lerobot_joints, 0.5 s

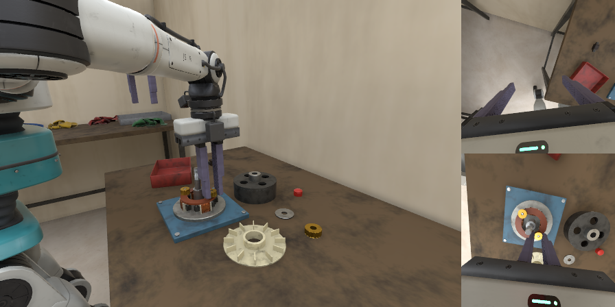R joints 71 99 -76 121 90 -84 -48, 309 -458 62, 0 0 -100, 94 -35 0, 19. L joints 125 16 -113 76 125 -87 52, 500 79 240, 0 0 -100, 0 -100 0, 128. Torso joints 350. Base. Camera -34 -801 292, 74 61 -29, 63 -78 -5
{"right_j1.pos": 70.7, "right_j2.pos": 99.0, "right_j3.pos": -75.5, "right_j4.pos": 120.5, "right_j5.pos": 90.0, "right_j6.pos": -84.5, "right_j7.pos": -47.6, "right_grip.pos": 15, "left_j1.pos": 124.6, "left_j2.pos": 15.8, "left_j3.pos": -113.2, "left_j4.pos": 76.1, "left_j5.pos": 125.1, "left_j6.pos": -87.4, "left_j7.pos": 52.5, "left_grip.pos": 100, "t1.pos": 350.0, "forward.pos": 0.0, "left.pos": 0.0, "turn_left.pos": 0.0}

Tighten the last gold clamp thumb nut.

{"right_j1.pos": 68.8, "right_j2.pos": 98.7, "right_j3.pos": -73.7, "right_j4.pos": 120.0, "right_j5.pos": 90.2, "right_j6.pos": -84.2, "right_j7.pos": -77.4, "right_grip.pos": 27, "left_j1.pos": 124.6, "left_j2.pos": 15.9, "left_j3.pos": -113.2, "left_j4.pos": 76.1, "left_j5.pos": 125.1, "left_j6.pos": -87.4, "left_j7.pos": 52.5, "left_grip.pos": 100, "t1.pos": 349.9, "forward.pos": 0.0, "left.pos": 0.0, "turn_left.pos": 0.0}
